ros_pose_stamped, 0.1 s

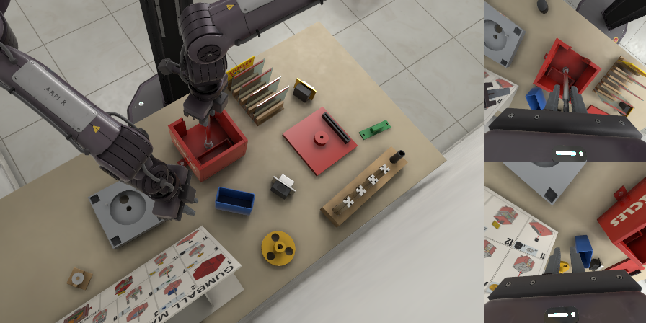R 595 -12 917, 13 34 -93, -93 36 0, 19. L 409 55 996, 0 0 -100, -79 62 -1, 21. Base. Camera 816 9 1783, -34 13 -93, 18 98 7
right_pose: {position: {x: 0.5954, y: -0.0124, z: 0.9167}, orientation: {x: -0.556, y: 0.811, z: 0.105, w: 0.150}}
right_gripper: {position: 0.0185}
left_pose: {position: {x: 0.4087, y: 0.0549, z: 0.9960}, orientation: {x: -0.438, y: 0.899, z: -0.003, w: 0.001}}
left_gripper: {position: 0.0213}
base: {forward: 0.0000, left: 0.0000, turn_left: 0.000}

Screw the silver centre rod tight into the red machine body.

right_pose: {position: {x: 0.5956, y: -0.0122, z: 0.9165}, orientation: {x: -0.556, y: 0.811, z: 0.104, w: 0.150}}
left_pose: {position: {x: 0.4086, y: 0.0555, z: 0.9962}, orientation: {x: -0.643, y: 0.766, z: -0.002, w: 0.001}}
base: {forward: 0.0000, left: -0.0002, turn_left: 0.000}
